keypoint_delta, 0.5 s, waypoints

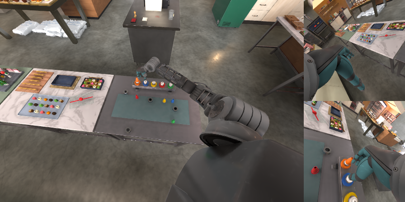R -83 667 580, 0 100 0, -77 0 64, 38, tips 15 21 124, 24 73 125, 6 74 126, -10 40 66. L -487 381 -119, 0 100 0, 86 0 -50, 96, tips 15 12 123, 21 -106 124, 4 -106 125, -13 -107 122. Base. Head -60 62. Camera 819, 0 88 47, 100 0 0

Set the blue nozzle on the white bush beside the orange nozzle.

R668543410488500489512500511t500500500i500500500m500501500r500500500 L500500500500500500500500500 B500500500 E500500
